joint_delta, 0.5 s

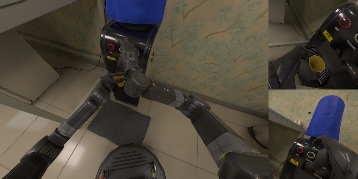R joints 70 21 -60 118 -22 -76 81, 637 -7 834, 77 27 -58, 63 -19 75, 70, tips 15 4 124, 24 89 125, 7 90 125, -10 40 66, -22 39 59. L joints 49 21 -47 106 -3 -62 131, 639 23 642, 52 -74 -43, -71 -66 26, 38, tips 15 -6 124, 16 -75 125, 6 -44 68, -10 -41 61, -21 -40 55. Torso joints 80. Base. Head -8 38. Camera 250 -12 1116, 52 -11 -85, -13 -99 5

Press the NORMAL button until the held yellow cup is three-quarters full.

R550467425444452460394501t500500500i500500500m500500500r500500500l500500500 L465482444419305568519486t501496501i500503500m500500500r500500500l500500500 B500500500 E501500
